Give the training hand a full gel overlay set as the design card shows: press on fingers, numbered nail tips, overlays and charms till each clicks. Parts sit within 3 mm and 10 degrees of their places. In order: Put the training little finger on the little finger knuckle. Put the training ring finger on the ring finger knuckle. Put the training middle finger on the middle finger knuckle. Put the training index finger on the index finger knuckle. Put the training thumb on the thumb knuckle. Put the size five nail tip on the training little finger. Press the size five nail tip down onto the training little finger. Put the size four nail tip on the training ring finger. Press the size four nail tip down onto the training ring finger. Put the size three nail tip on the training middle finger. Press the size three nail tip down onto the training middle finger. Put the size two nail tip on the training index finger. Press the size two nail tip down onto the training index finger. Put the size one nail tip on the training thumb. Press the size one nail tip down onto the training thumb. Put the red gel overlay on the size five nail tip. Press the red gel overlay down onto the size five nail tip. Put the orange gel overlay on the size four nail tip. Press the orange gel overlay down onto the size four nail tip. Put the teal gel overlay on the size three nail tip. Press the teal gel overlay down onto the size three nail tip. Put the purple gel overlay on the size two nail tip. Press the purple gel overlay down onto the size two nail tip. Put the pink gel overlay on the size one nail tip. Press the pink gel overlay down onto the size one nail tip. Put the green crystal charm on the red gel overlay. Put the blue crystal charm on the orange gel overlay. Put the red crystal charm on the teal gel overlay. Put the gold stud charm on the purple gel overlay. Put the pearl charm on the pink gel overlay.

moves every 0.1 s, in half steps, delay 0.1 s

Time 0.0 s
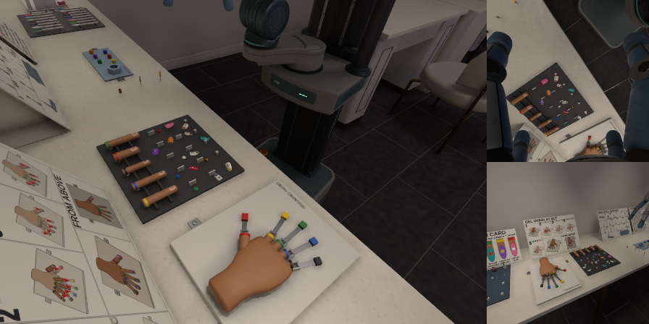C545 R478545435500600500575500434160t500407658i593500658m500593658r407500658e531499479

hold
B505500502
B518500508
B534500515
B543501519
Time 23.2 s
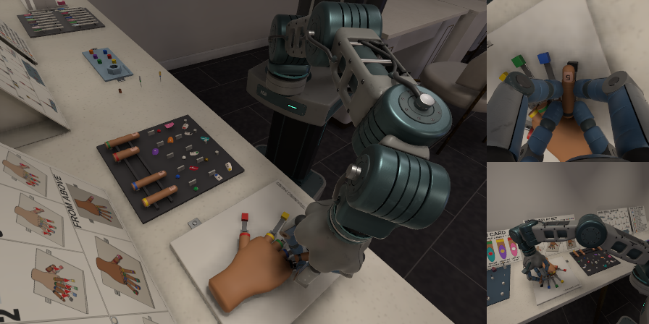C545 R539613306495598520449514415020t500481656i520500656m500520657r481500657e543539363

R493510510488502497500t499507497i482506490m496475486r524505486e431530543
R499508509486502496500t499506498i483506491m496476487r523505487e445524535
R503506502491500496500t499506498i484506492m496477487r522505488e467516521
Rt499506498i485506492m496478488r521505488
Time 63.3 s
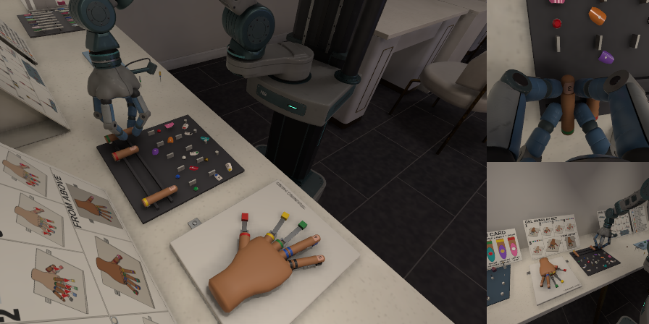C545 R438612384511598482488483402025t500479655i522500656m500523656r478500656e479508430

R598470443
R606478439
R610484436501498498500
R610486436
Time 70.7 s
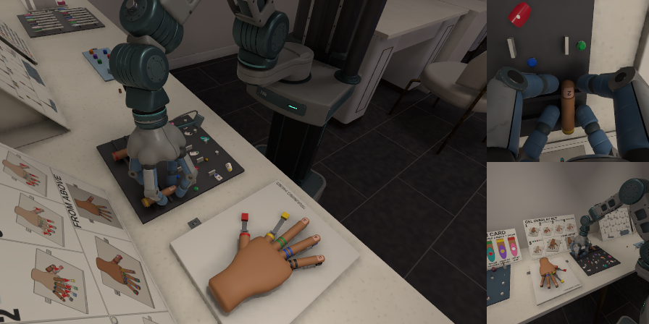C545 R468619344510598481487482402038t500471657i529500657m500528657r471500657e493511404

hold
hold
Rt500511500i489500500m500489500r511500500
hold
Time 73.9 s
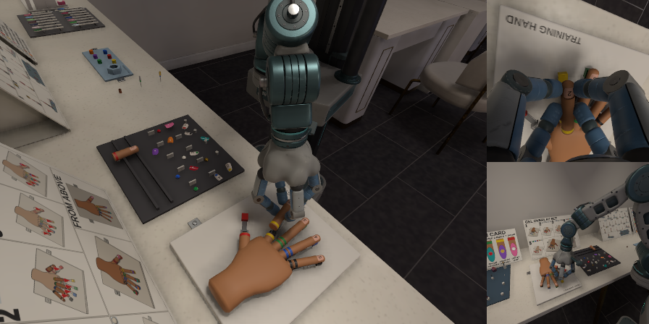C545 R531611331515598485518483403024t500479656i521500656m500522657r478500656e525505399

Rm499484492
R500502500498500499500t500509496i484500492m499480490r519500490
R498512499494498494500t500517491i473500483m499470481r530500481
R497520501493498488500t500518490i471500481m499467479r532500479
R497524501i471500481m499467478
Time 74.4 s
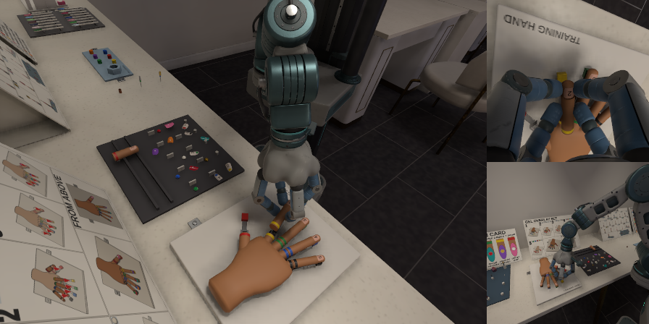C545 R532612331516597484518481404023t500480655i520500656m500521656r478500656e524505399

R497522501m499468479
R500518500m499468479
R500514500m499468479
R500508500m498468479
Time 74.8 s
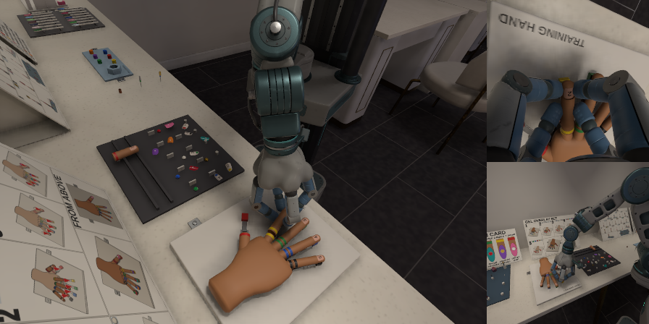C545 R531616331520596482518478404022t500480655i520500655m500521656r479500655e522506396

Rm498468479
R501502503m498468479
Rm498468479
Ri472500482m498468478
R501504503502500497500t500517491m498468478
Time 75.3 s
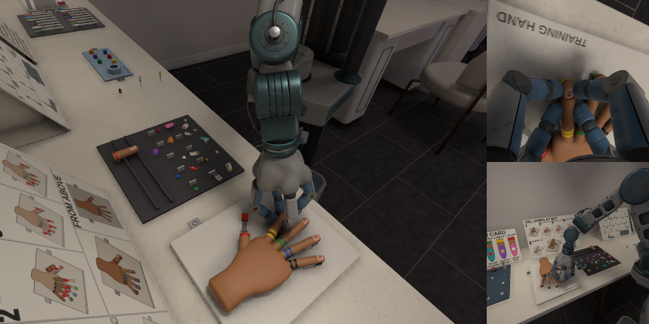C545 R531617331520596482518478404022t500480655i520500655m500521656r479500655e522507396

R499510502508500496500m498468478
R499516502512500493500m498468479
R500520500516500491500m498468479
R499522502513500492500m498468479
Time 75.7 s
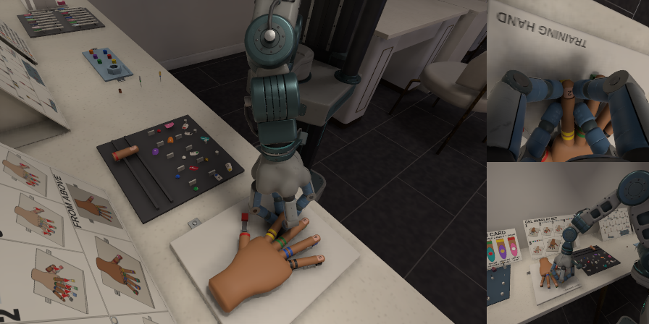C545 R531618330522596485518481404022t500480655i520500655m500521655r479500655e521508394

Rt500519489i471500481m500469480r530500481
R501522503
hold
hold
R501510503t500510495i484500492m500483492r516500492
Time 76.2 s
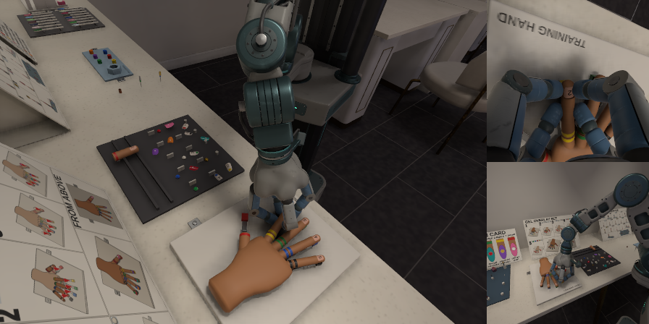C545 R531618330525596488518483403022t500480655i519500655m500521655r479500654e519509392

R501498503t500500501i500500501m500500501r500500501
R499480504t500498500i502500500m500502500r498500500
R497462505t500496500i504500500m500504500r497500500
R475450512503504499500t500497499i503500499
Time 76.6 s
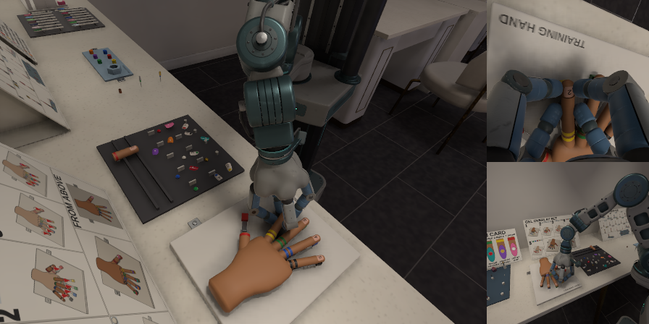C545 R531617331525596489518485403026t500478656i521500656m500523656r477500656e519509393

R448450520502506501500t500496500i505500500m500503500r498500500
R418460532502508501500t500496501i505500501m500504501r496500501
R400470542502508504500t500495502i505500502m500504502r496500502
R390478547502510504500i504500502m500504502r496500502
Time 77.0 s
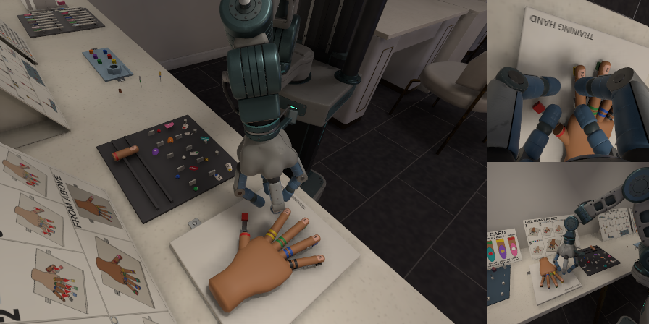C545 R522607335524596489514485402033t500474655i526500656m500526655r475500655e516505400

R387484547502510504500i503500501
R387488547501512506500r498500501
R387492547501512506500t500499500m500501500
R387494547501510506500i501500500m500501500
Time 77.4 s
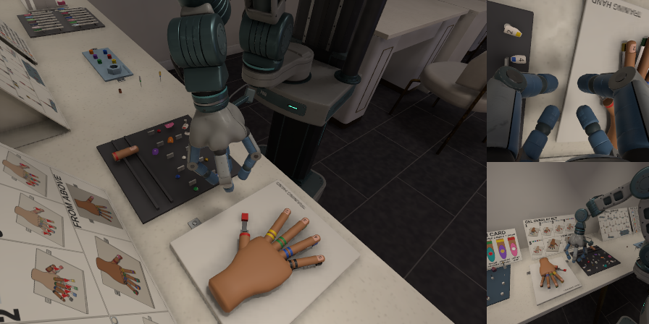C545 R498603345520597488507487401040t500471657i529500657m500529657r471500657e507504409

R384496548502510504500r499500500
R387500547502510504500
R387502547501512506500
R388504545501512506500
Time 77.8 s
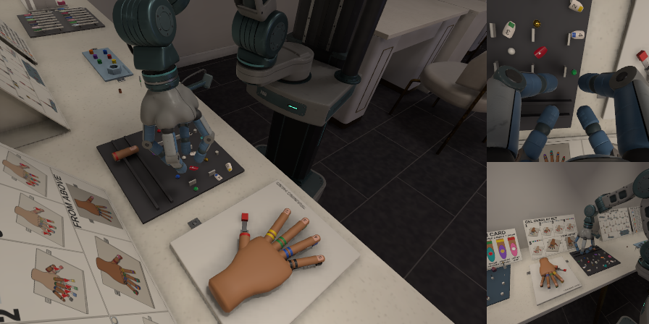C545 R474603355517598488500488401041t500470657i530500657m500530657r470500657e497504415

R391506545501510506500
R400508542501510506500
R411510537501510506500
R425514529502508504500
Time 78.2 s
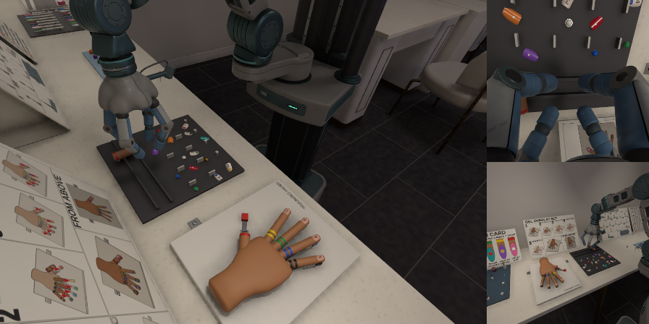C545 R451604364513598487492488401041t500470657i530500657m500530657r470500657e487507418

R440516525501506503500
R460516517
R473516511501502503500
hold
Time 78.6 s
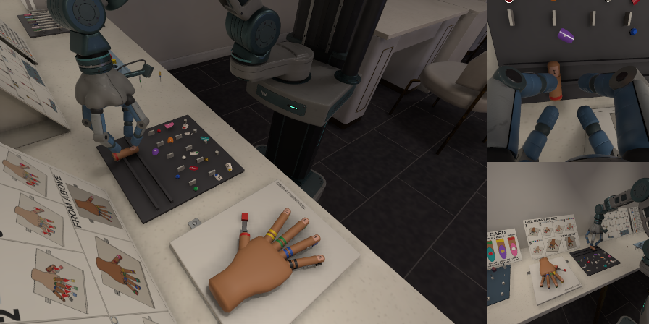C545 R438607370511599487488489401041t500470657i530500657m500530657r470500657e480510419

R497504501
hold
R500500500
hold
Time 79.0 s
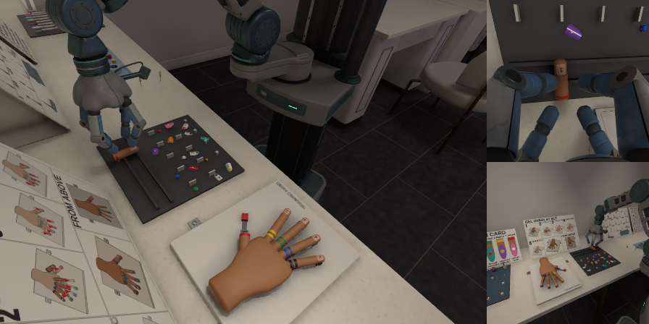C545 R437608370510599488488489401041t500470657i530500657m500530657r470500657e479511419

R500508500
R499524502502498501500
R499536502505498503500
R499540502504498505500
R500534500504496505500
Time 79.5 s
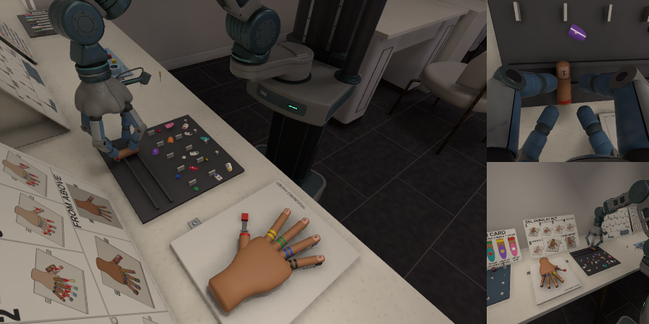C545 R436613371509599490489491401041t500470657i530500657m500530657r470500657e478512418

R499524502
R499514502
R499506502502500501500
hold
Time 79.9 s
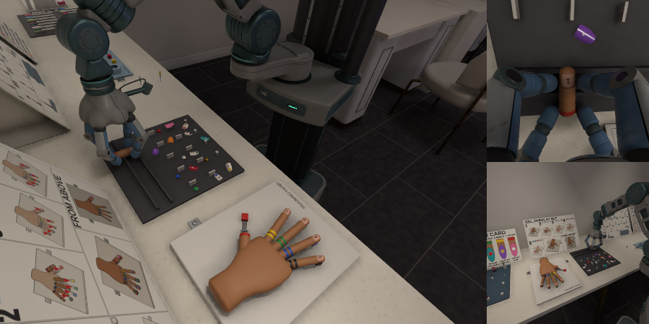C545 R436618371507599491491492401041t500470657i530500657m500530657r470500657e477514416

hold
hold
Rt500505500i494500500m500494500r505500500
Rt500511500i488500500m500488500r511500500
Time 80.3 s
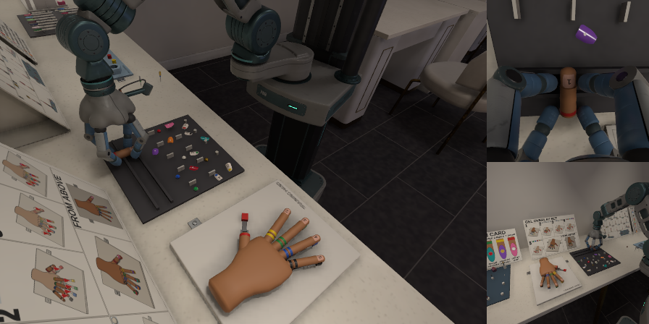C545 R436618371507599492491493401041t500470657i530500657m500530657r470500657e477514415

Rt500511500i488500500r511500500
Rt500500499i498500499m500498499r502500499
Rt500504496i491500494m500491494r509500494
Rt500508494i484500490m500484490r516500491
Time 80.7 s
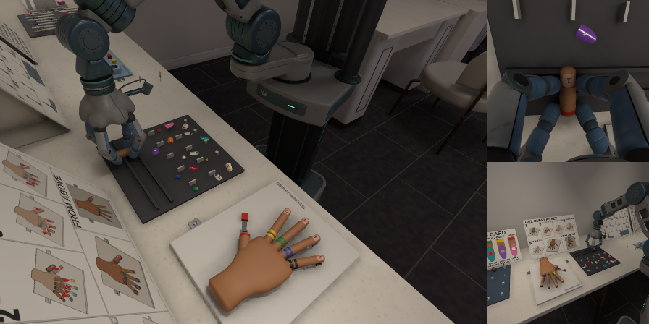C545 R436618371507599492491493401033t500474658i526500659m500526659r474500659e478514415

Rt500510495i483500491m500482491r517500491
Rm500484492
hold
R500498500
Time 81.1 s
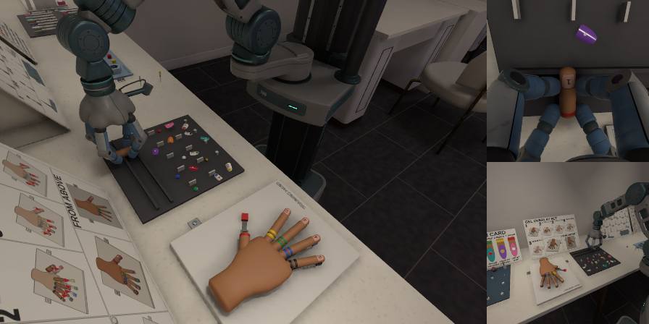C545 R436618371507599492491493401030t500476656i524500657m500525657r475500656e477514415

R500492500
R503478499
R509464494500498500500
R528454483500490500500
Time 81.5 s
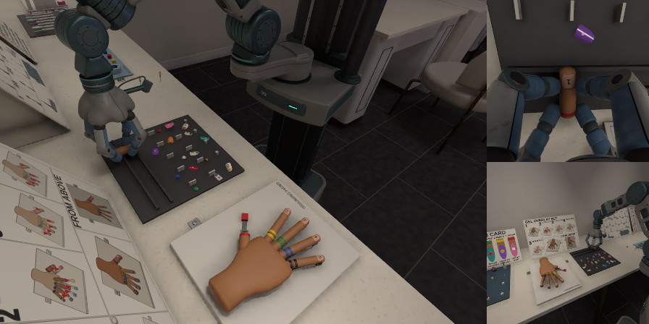C545 R436615371507599492491493401030t500476656i524500657m500524657r475500656e478513416

R553452468500482500500
R577458453500476500500
R593468444500470500500
R599476439500468500500
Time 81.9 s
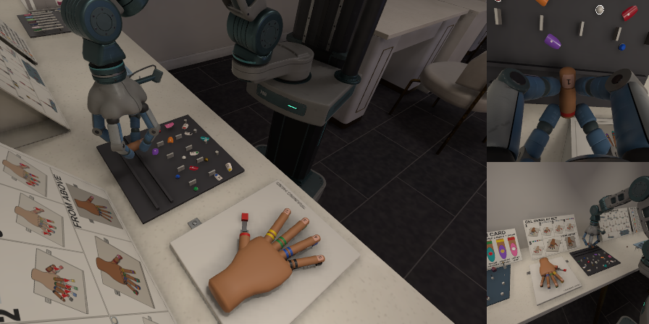C545 R449606363507599493505492400030t500476656i524500657m500524657r475500656e486509415

R603482436501466498500
R604488435501466498500
R604492435500466500500
R604496437500466500500
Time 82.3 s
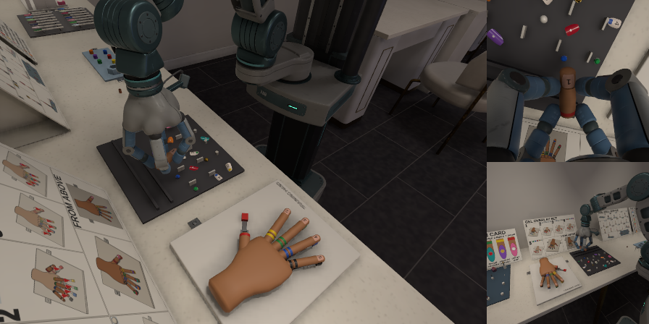C545 R470603350509599495529493404030t500476656i524500657m500524657r475500656e496507410

R604500437499466497500
R603504436499466497500
R600508437500468500500
R594510442500470500500
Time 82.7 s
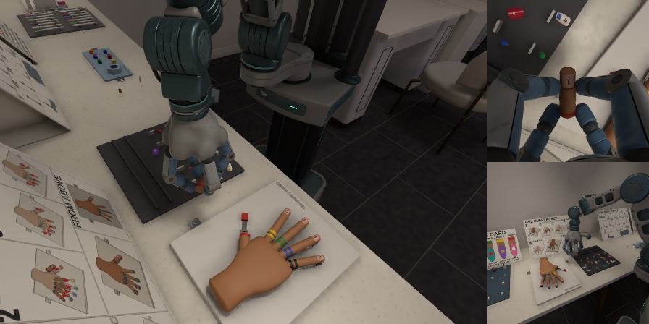C545 R492603337510599498551493414030t500476656i524500657m500524657r475500656e505508401

R584514450500474500500
R565518460498478499500
R553522468498482499500
R532524481498490499500
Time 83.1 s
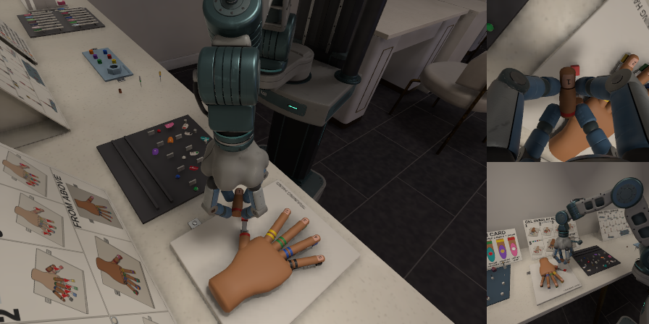C545 R508606327511599500566493425030t500476656i524500657m500524657r475500656e513511392

R516524491500494500500
R504516498
R501504498497500501500
hold
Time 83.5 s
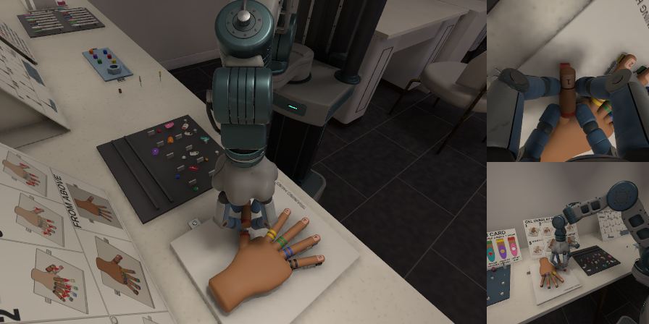C545 R511611325511599500569493428030t500476656i524500657m500524657r475500656e515514388

hold
R497500501
hold
hold
hold
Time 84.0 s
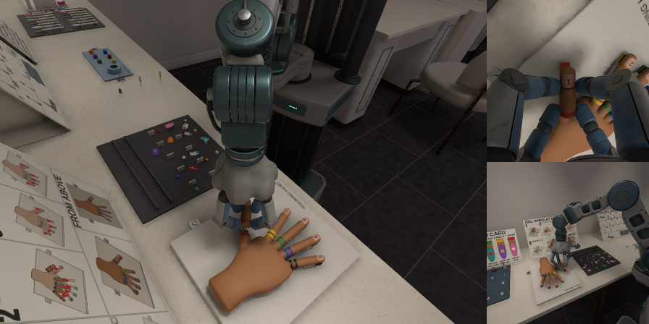C545 R511610325510599499569492428030t500476656i524500657m500524657r475500656e515513389

hold
R498510499501500496500t500514493i475500486m499475486r525500486
R498522499502498494500t500519490i468500480m499467480r533500480
R498528499501498496500t500520490i468500480
R501524498i468500480m499467479
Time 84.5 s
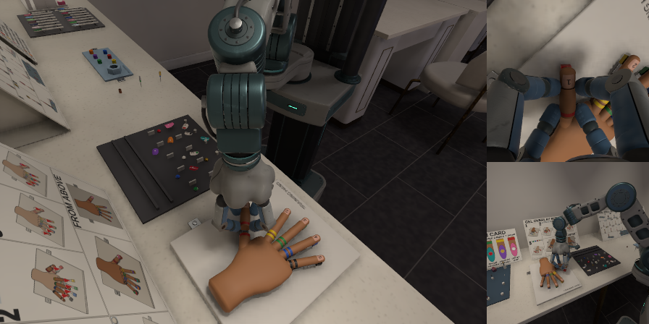C545 R511613324513599500569491428028t500476655i523500656m500524656r476500656e513515387

R502518501
R500514500
R500510500
hold
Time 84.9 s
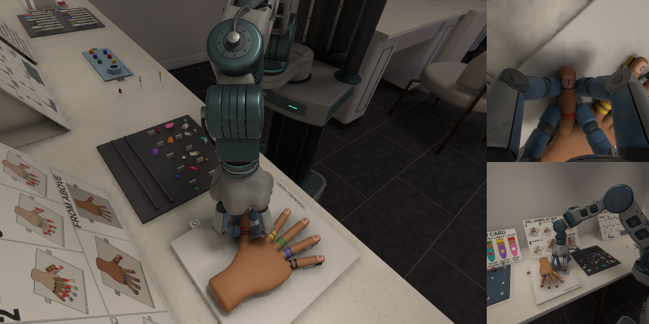C545 R511617324513599499569490428028t500477655i523500656m500524656r476500656e513516386

hold
hold
R499506502
R499512502503500499500
R499518502506500499500
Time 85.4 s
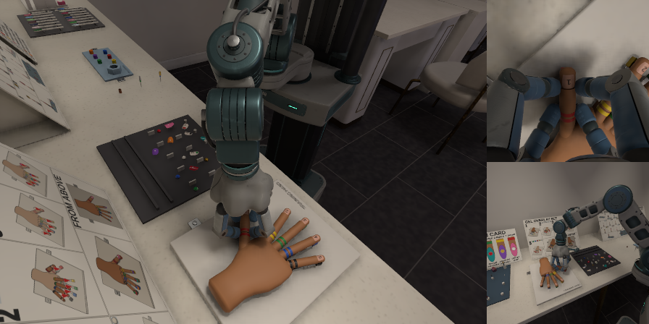C545 R511618324513599499569490428028t500477655i523500656m500524656r476500656e513516385

R499524502
R499524504
hold
hold
